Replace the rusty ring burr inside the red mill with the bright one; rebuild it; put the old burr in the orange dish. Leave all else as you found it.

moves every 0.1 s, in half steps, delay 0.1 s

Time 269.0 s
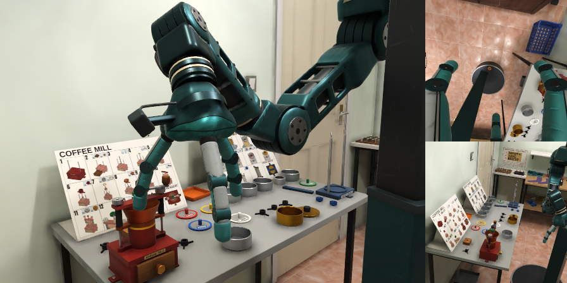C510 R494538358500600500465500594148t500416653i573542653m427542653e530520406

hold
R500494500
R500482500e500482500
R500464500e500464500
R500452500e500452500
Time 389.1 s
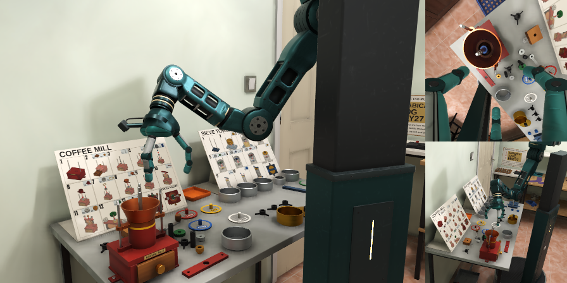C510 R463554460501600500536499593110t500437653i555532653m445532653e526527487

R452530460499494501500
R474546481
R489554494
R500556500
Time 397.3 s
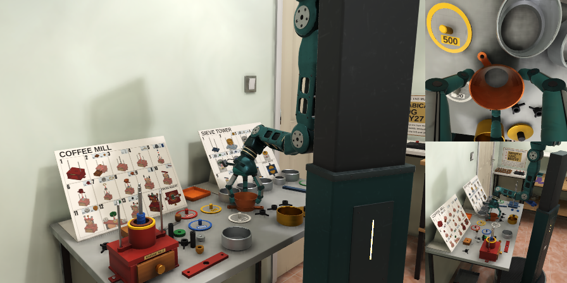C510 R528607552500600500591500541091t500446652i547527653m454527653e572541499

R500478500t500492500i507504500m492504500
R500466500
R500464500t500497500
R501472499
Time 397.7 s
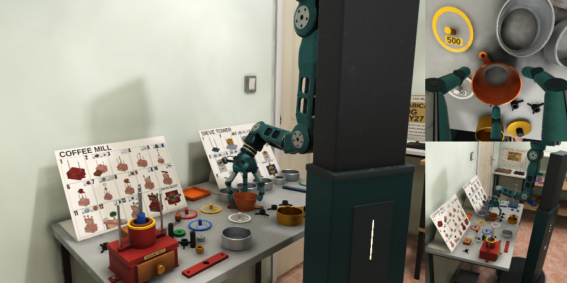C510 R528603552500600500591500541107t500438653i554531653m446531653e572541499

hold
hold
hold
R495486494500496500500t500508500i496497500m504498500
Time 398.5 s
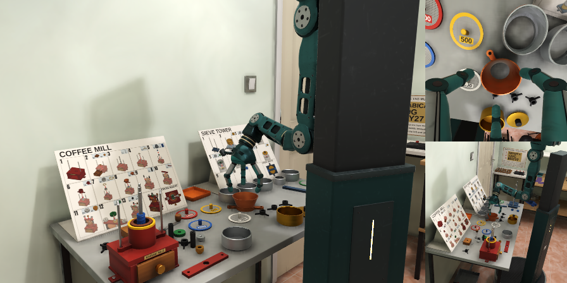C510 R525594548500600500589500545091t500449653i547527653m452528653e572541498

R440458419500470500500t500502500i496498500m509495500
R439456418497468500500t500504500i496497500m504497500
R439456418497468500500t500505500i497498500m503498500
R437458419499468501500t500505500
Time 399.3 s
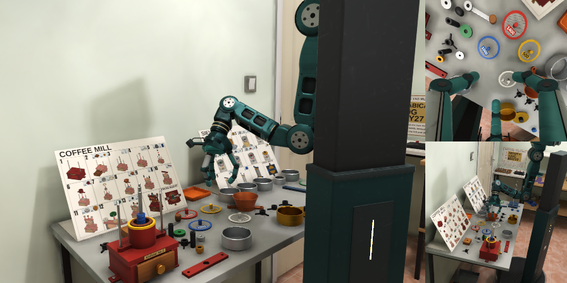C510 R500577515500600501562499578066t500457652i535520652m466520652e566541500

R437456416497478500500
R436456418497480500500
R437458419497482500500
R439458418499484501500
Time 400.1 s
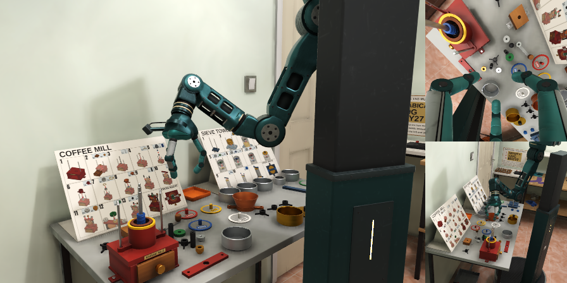C510 R474559481500600500539500592067t500457652i536521653m464521652e538534496

R435474413499492501500
R435490413499494501500
R437504416499494501500
R448526431
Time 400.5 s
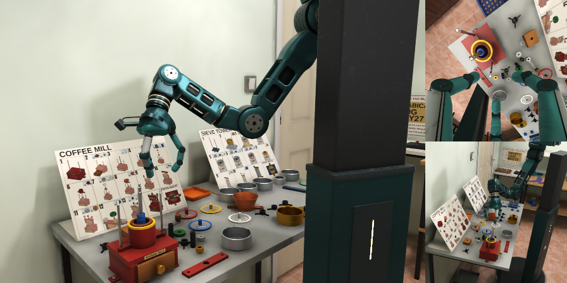C510 R460554463501600500534499594067t500457652i536521653m464521652e524526488

R462544451
R479556475
R493558493
R501558501
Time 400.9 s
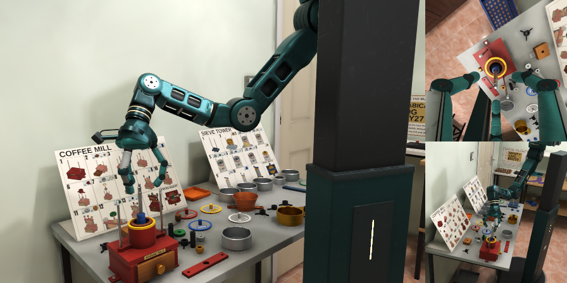C510 R452561452501600500532499595067t500457652i536521653m464521652e519521483

R501556501
R501554501
R500554500
R500548500
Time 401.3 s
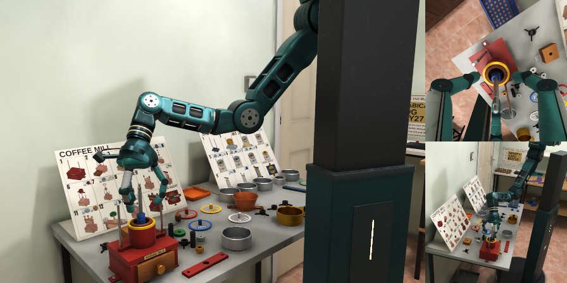C510 R452572452500600500532500595067t500457652i536521653m464521652e521523484

R501540501
R501530501
R501522501
R500512500
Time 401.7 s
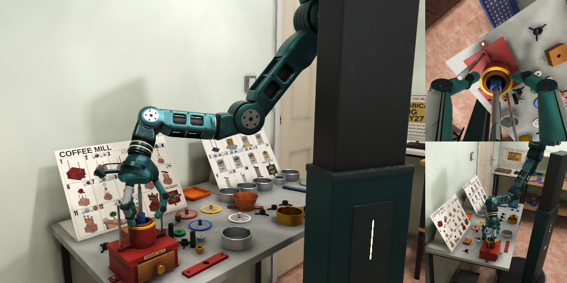C510 R452582452500600500532500595067t500457652i536521653m464521652e522523484

hold
hold
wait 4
R500500500500498500500t500506500i496497500m504498501
Rt500510500
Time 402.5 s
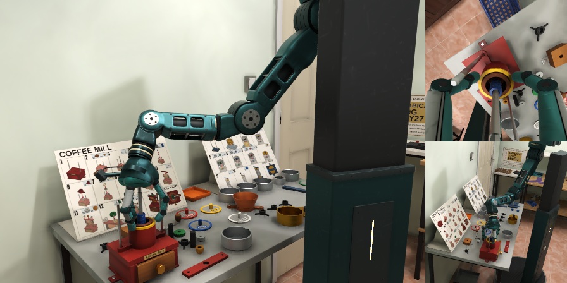C510 R452583452500600500532500595067t500457652i536521653m464521652e522523484

Rt500505500m504498500
Rt500501499
Rt500502499i494496498m507496498
Rt500504499i492496498m508496498
Rt500506499
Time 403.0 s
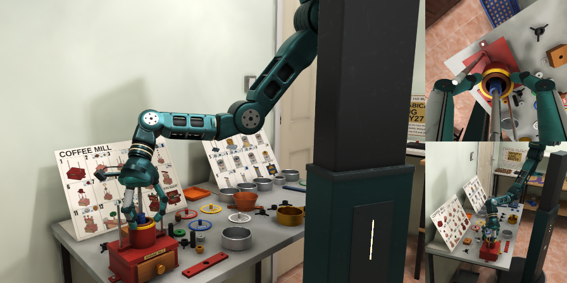C510 R452583452500600500531500595059t500462652i533519653m467519652e522523484

Rt500506499i494496499m507496499
Rt500504499
hold
R500502500
hold
R500500500
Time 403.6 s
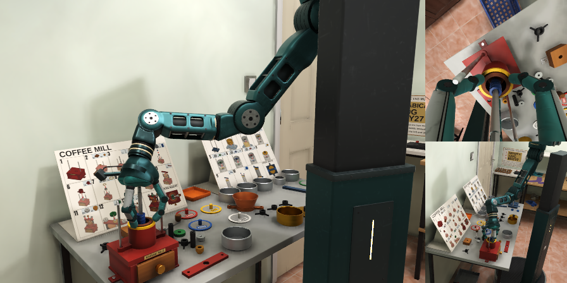C510 R452583452500600500531500595053t500467651i531518652m469518652e522523484

hold
R500498500
R500496500
R500488500
R500476500
R500456500
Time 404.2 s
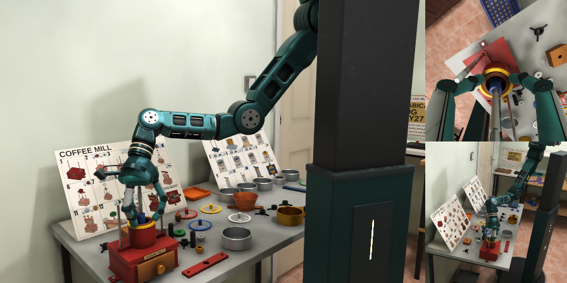C510 R452582452500600500531500595052t500467651i530518652m469518652e522523484

R500440500
R500432500
R500430500
R500428500
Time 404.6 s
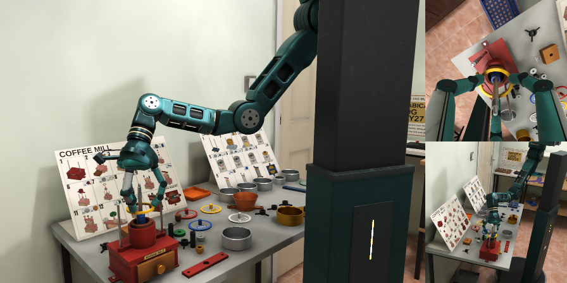C510 R452571452500600500531500595052t500467651i530518652m469518652e521523484

R500430500
R501440501
R504450504
R511466512
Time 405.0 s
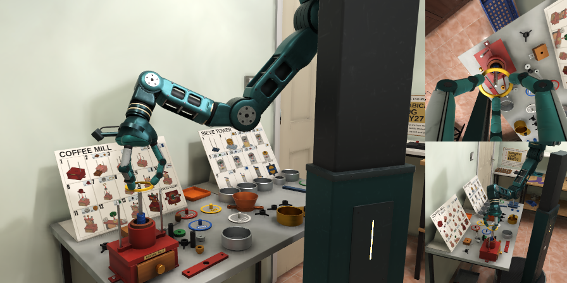C510 R452557452500600500531500595052t500467651i530518652m469518652e519521483

R522482523
R539498538
R552506552
R566518564
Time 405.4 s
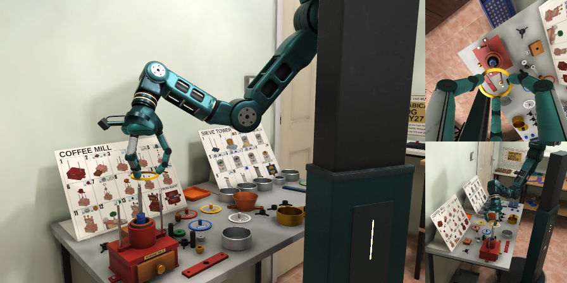C510 R455552455500600500531500595052t500467651i530518652m469518652e521523485

R573528574
R577540576501502499500
R576550574
R572560570501504499500
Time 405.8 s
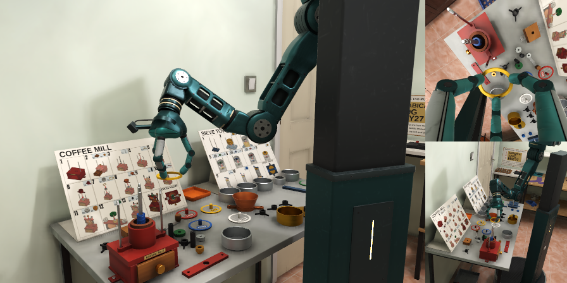C510 R471558470499600500532500595052t500467651i530518652m469518652e534532492

R565568565499506499500
R563572564500508500500
R563572564501508499500
R563570564501508499500
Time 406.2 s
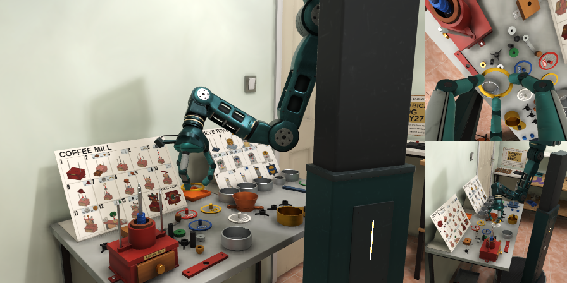C510 R485571484500600499535501594052t500467651i530518652m469518652e553539497

R563572564501510499500
R566572564500514500500
R565572563500516500500
R561572558503516500500
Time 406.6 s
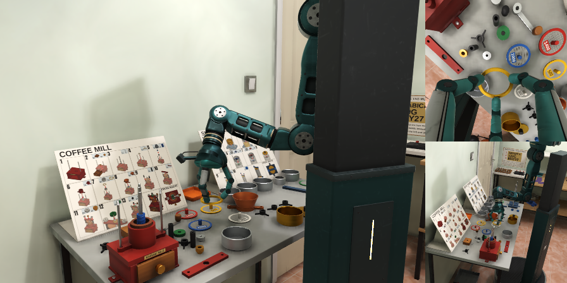C510 R499586498500600499542501591052t500467651i530518652m469518652e569541497

R552574552503514500500
R533574535501510499500
R516572517500506500500
R505560506
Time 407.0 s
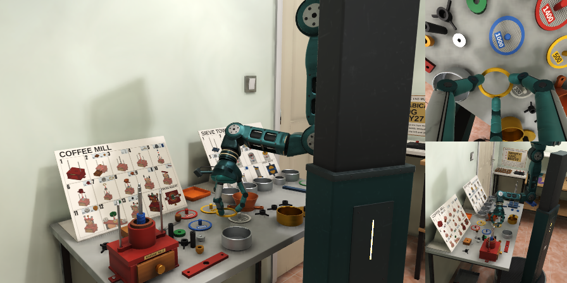C510 R509601508500600499551501586052t500467651i530518652m469518652e577541494

R501546501
R499532499
R500522500
R500512500
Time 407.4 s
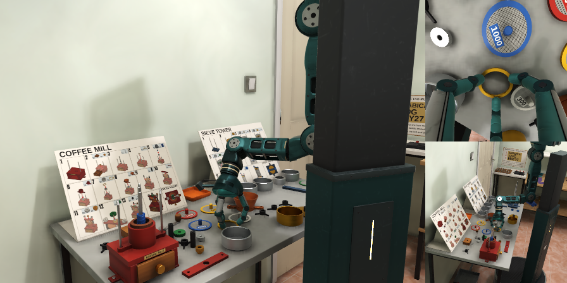C510 R510611509500600499552500585052t500467651i530518652m469518652e577541494

hold
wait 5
Rt500502499i495497498m505497498
Rt500498500i499499499m501499499
Rt500494501i504502500m496502500
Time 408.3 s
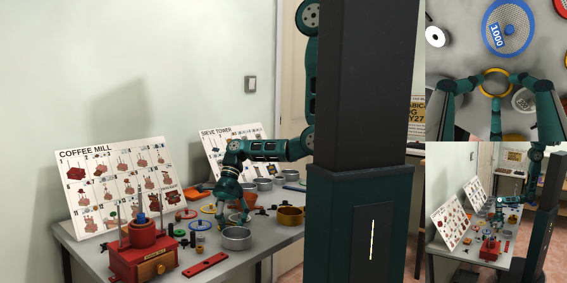C510 R510613509500600500552500585052t500467651i530518652m469518652e576541494

Rt500492501i505503500m495503500
Ri506503501m494503501
R500496500
R500480500t500499500
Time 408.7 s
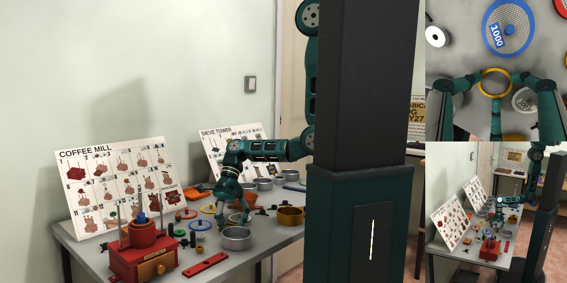C510 R510614509500600500552500585063t500460652i534520652m466520652e577541494

R499460499
R488438490500496500500
R474422475501492499500
R457416458500488500500
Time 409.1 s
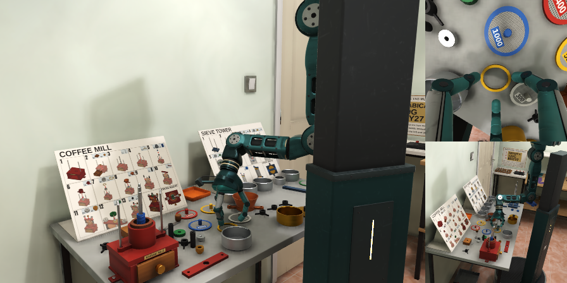C510 R509606508500600500551500586066t500459652i536521653m464521653e577541494

R445420445500484500500
R437424439499484499500
R435424437499486499500
R435424437499488501500
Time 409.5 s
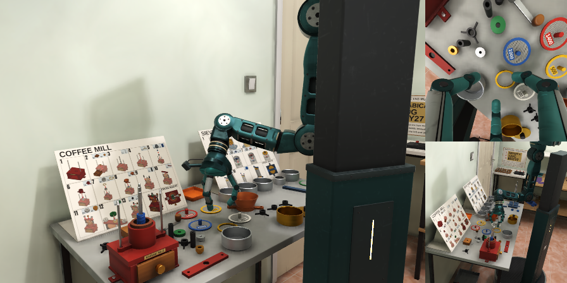C510 R500591499500600501543500590066t500459652i536521653m464521653e569541497

R437424436499490501500
R438422437500492500500
R438424437499492499500
R435426437
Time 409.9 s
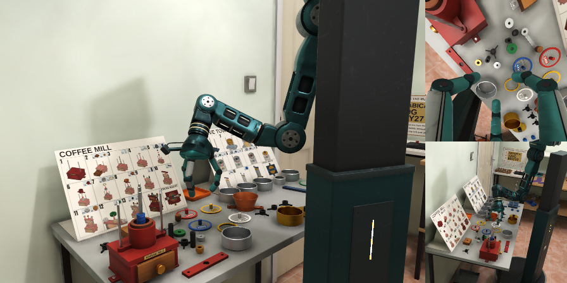C510 R485573485500600501535499594066t500459652i536521653m464521653e553539497

R434428436499496501500
R431438430500496500500
R426452424
R420466421499498501500
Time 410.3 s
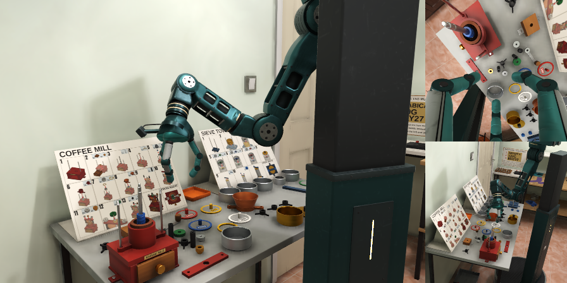C510 R472559471500600500532499595066t500459652i536521653m464521653e535532493

R422482423
R433510432499500501500
R448536448
R470552471
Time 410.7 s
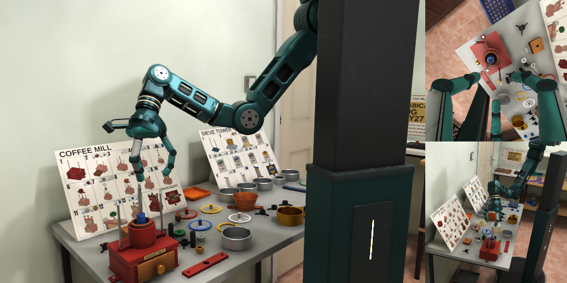C510 R456555455501600500531499595066t500459652i536521653m464521653e521523485

R489558491
R501562501
R503560503
R501558501
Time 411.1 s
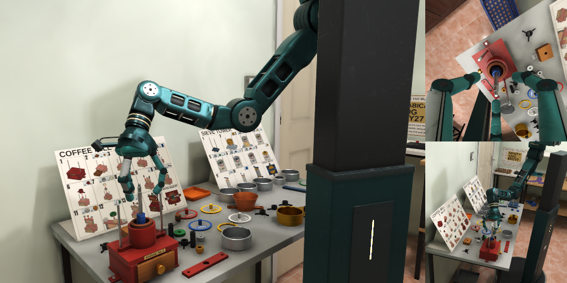C510 R452566451501600500531500595066t500459652i536521653m464521653e520522483

R499556501
R500552500
R500544500
R500532500
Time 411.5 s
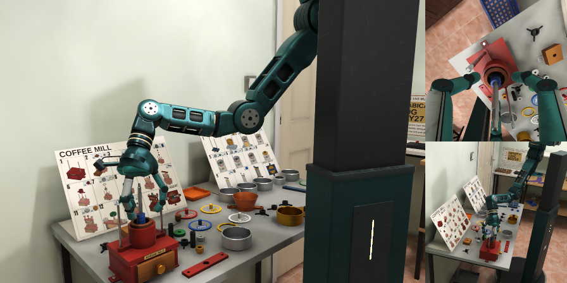C510 R452577452500600500531500595066t500459652i536521653m464521653e521523484

R501524501
hold
hold
R500500500
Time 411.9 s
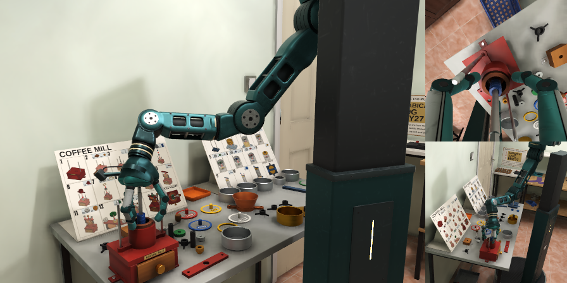C510 R452583452500600500531500595066t500459652i536521653m464521653e522523484

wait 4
Rt500505500i495497500m505497500
Rt500511500i490494500m510494500
Rt500512500i489494500m511494500
Rt500512500i489494500m511494500
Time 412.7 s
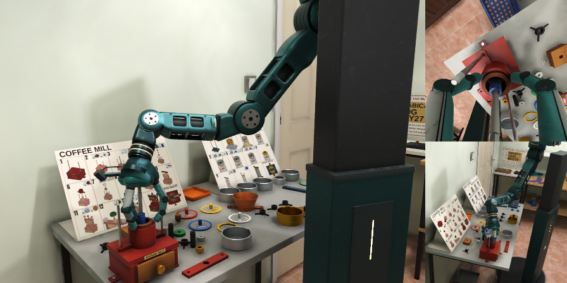C510 R452583452500600500531500595058t500463652i532519653m468519653e522523484

Rt500503499i495497498m505497498
Rt500504498i493496497m508496497
Rm507496496
hold
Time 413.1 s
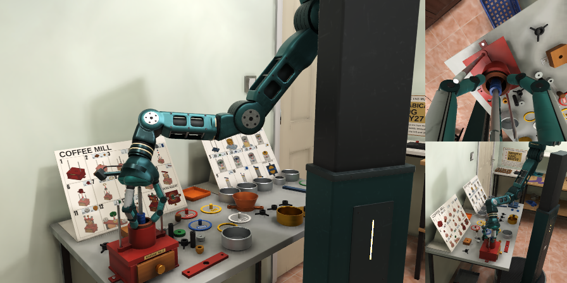C510 R452583452500600500531500595044t500469652i526515652m474515652e522523484

Rt500503499
Rt500505499i494496498m507496498
Rt500505499i493496498m508496498
Rt500505498i492495497m509495497
Rt500505499i491495497m510494497
Rt500505498i489494496m511494496
Rt500506498i488493496m512493496
R500504500t500507498i487493495m513492495
Rt500508497i486492494m514492494
Rt500509497i485491494m515491494
Rt500510496i484491493m517490493
R500502500t500511496i483490492m518490492
Ri482490492m519489492
Rt500512495i481489491m520489491
Rt500513495i480488491m521488490
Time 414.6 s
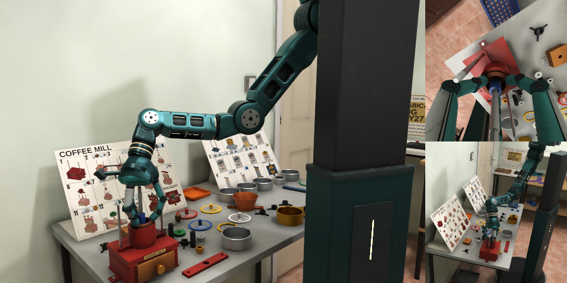C510 R452582452500600500531500595040t500473651i525514652m475514652e522523484

R500500500t500514494i479488490m522487489
Rt500515494i478487489
R500498500t500516493i477487488m524486488
R500490500t500517493i476486487m525486487
R500480500t500517492i475486486m526485486
R499460499
R501444499
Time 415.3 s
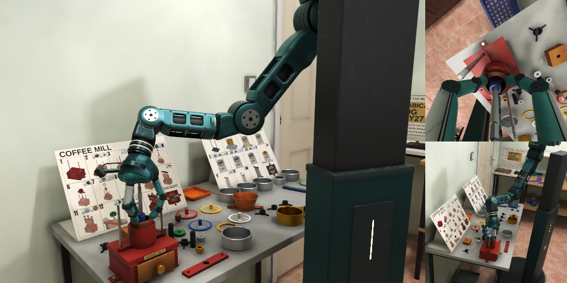C510 R452580452500600500531500595039t500473651i525514652m475514652e522523484

R500426500
R500418500
R500412500
R500414500
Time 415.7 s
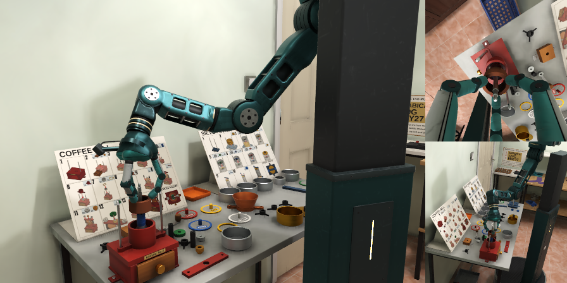C510 R452565452500600500531500595039t500473651i525514652m475514652e521522484

R500422500
R500432500
R503446509500502500500
R507464519500504500500
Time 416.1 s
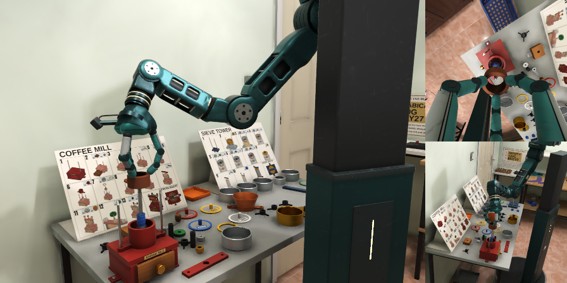C510 R452550452500600500531500595039t500473651i525514652m475514652e517519483

R510482531500508500500
R516496546500512500500
R522508567501516499500
R527514587501520499500
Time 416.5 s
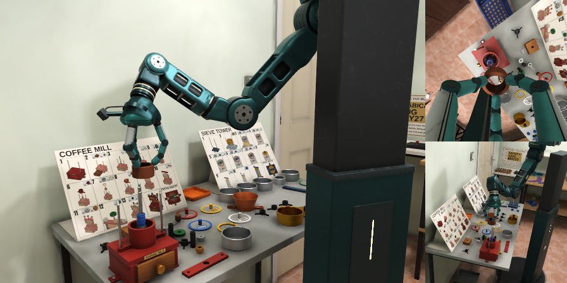C510 R454547458500600500536500593039t500473651i525514652m475514652e518520485

R531518600500526500500
R534520606500528500500
R535520607500528500500
R535520607500530500500
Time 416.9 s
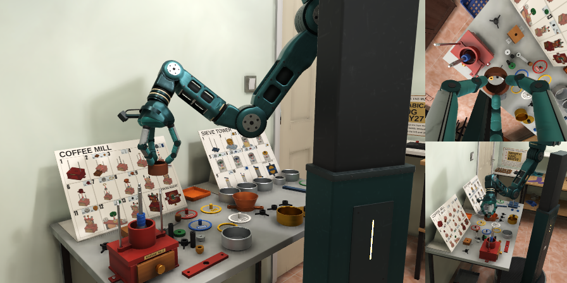C510 R460550477500600500552500586039t500473651i525514652m475514652e526527494

R535520607501532499500
R535520607501532499500
R535520607501532499500
R534520606500534500500
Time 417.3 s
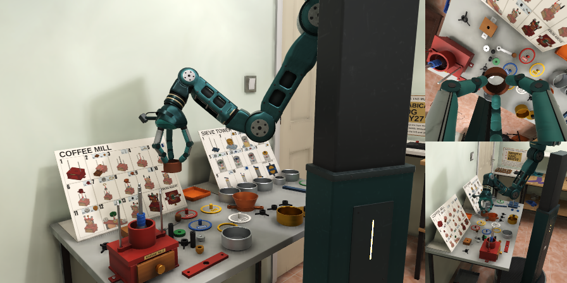C510 R467555500500600500570500572039t500473651i525514652m475514652e535532503

R534520606500534500500
R534520606501536499500
R534520606501536499500
R534520606503536500500
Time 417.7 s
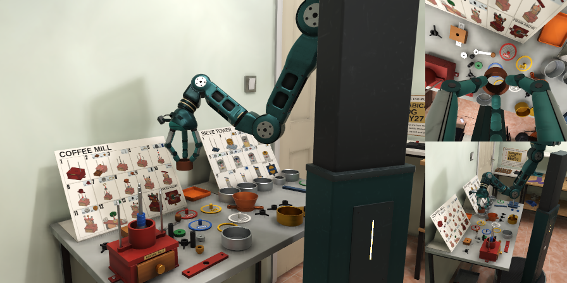C510 R476560524500600499587500550039t500473651i525514652m475514652e542535509

R534520606501534501500
R535520607500534500500
R535520607501534499500
R532520607501534499500
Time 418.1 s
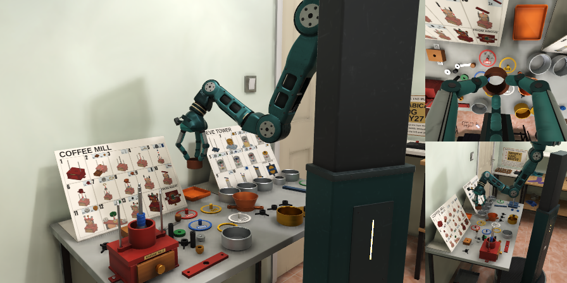C510 R482564544500600499596501530039t500473651i525514652m475514652e547535515

R525522605503532500500
R513524601501530501500
R490530592500526500500
R467532581501522499500
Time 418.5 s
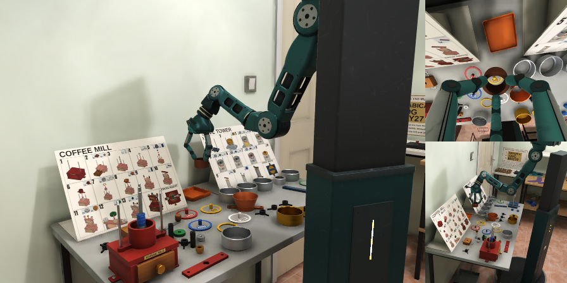C510 R487570568500600499600500504039t500473651i525514652m475514652e548534522

R451534571503518500500
R446532559503514500500
R455524545501510501500
R468514530501506501500
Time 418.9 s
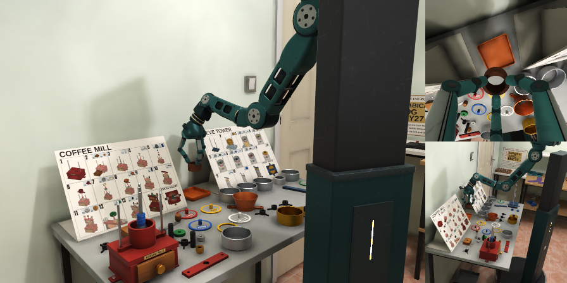C510 R478577583501600499600499491039t500473651i525514652m475514652e541527532

R483506514501504501500
hold
hold
R500498497
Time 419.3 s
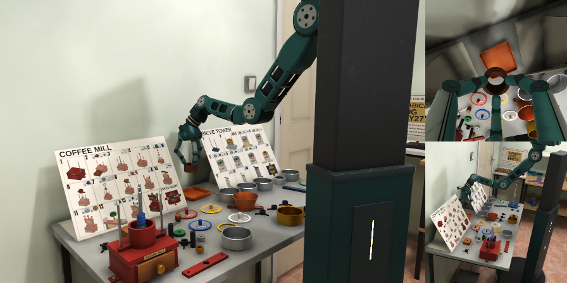C510 R475579586500600500599500489039t500473651i525514652m475514652e537523535

hold
hold
hold
R500514500
R500532500
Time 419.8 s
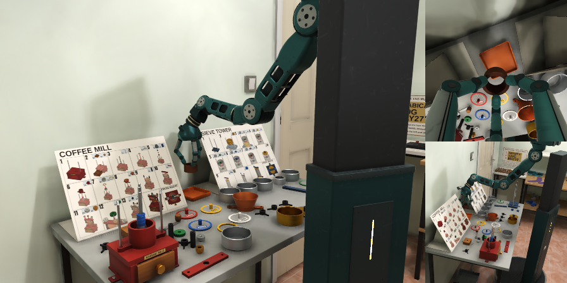C510 R475579585500600500599500489039t500473651i525514652m475514652e537523535

R499550499
R497558500
R499564501
R500564500
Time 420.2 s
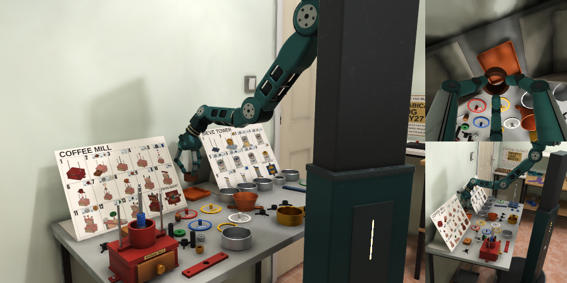C510 R475590585500600500599500489039t500473651i525514652m475514652e537523535

R500558500
R500552500
R499536501
R501524501
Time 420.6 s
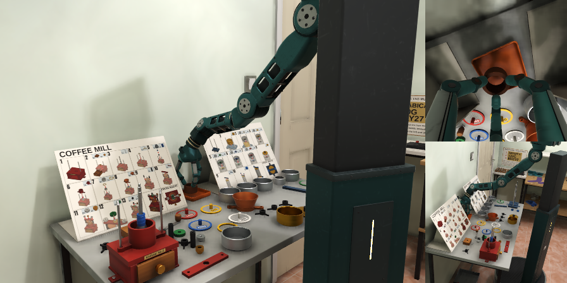C510 R475601585500600500599500489039t500473651i525514652m475514652e534519539

R500516500
R500514500
R500508500
hold
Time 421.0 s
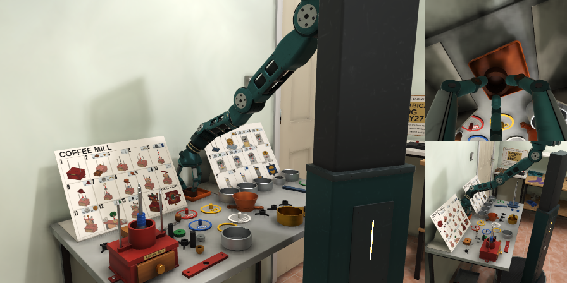C510 R475606585500600500599500489039t500473651i525514652m475514652e531515542

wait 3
R501500499t500515494i478487489m523487488
R501500499500498500500t500503498i490494495m510494495
Rt500490501i505503500m495503500
R500500500500500500500t500486502i511506501m489506501
